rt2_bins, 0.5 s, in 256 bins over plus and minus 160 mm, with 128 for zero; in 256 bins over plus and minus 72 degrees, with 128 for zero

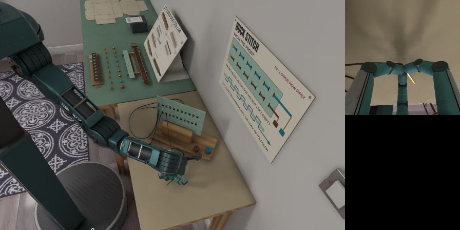R 196 -524 23, 1 -4 -100, -94 -34 1, 0, tips 0 -5 137, 10 6 137, -6 4 137. Base. Camera -194 -754 889, 56 37 -74, 59 -81 4

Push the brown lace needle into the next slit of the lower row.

0 90 67 193 97 129 136 248 128 128 128 128 128 128 128 128 128 128 128 128
